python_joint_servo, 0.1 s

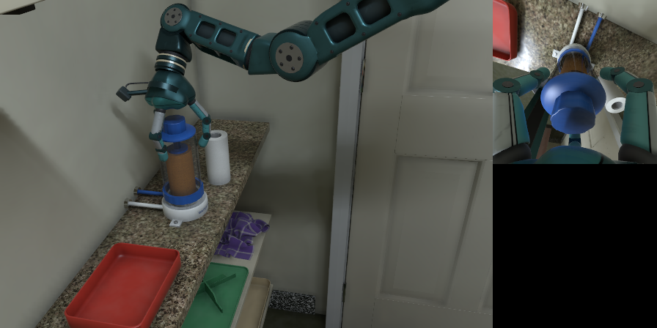R joints 3 48 54 41 -105 92, 615 40 169, 0 0 -100, 8 -100 0, 89, tips 0 -53 152, 46 27 153, -46 26 153. Torso joints 803. Base. Camera 60 717 608, 43 -75 -50, -88 -47 -5
arm.servo_j([0.055, 0.844, 0.949, 0.714, -1.829, 1.610])
arm.gripper.move(0.089)
arm.move_thumb(0.000, -0.053, 0.152)
arm.move_index(0.046, 0.027, 0.153)
arm.move_middle(-0.046, 0.026, 0.153)
torso.move(0.803)
base.move(0.000, 0.000, 0.000)

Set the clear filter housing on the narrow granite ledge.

arm.servo_j([0.048, 0.717, 1.206, 0.646, -1.632, 2.056])
arm.gripper.move(0.090)
arm.move_thumb(0.000, -0.052, 0.152)
arm.move_index(0.046, 0.026, 0.153)
arm.move_middle(-0.046, 0.027, 0.153)
